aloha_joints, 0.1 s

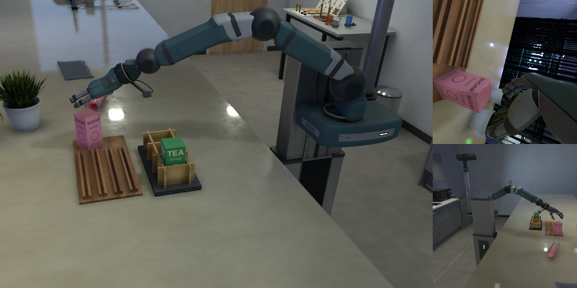R joints 103 52 64 2 -66, -155 -792 1170, -67 -45 -59, 55 -83 0, 76, tips 15 1 125, 24 92 125, 6 92 125. Torso joints 763. Base. Camera 1149 -826 1712, -83 30 -48, 31 95 5
[1.805, 0.909, 1.110, 0.041, -1.156, 0.79, 0.015, 0.001, 0.125, 0.024, 0.092, 0.125, 0.006, 0.092, 0.125, 0.763, 0.000, 0.000, 0.000]

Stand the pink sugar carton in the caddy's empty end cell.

[1.807, 0.910, 1.109, 0.041, -1.157, 0.80, 0.015, 0.001, 0.124, 0.024, 0.093, 0.125, 0.006, 0.092, 0.125, 0.763, 0.000, 0.000, 0.001]
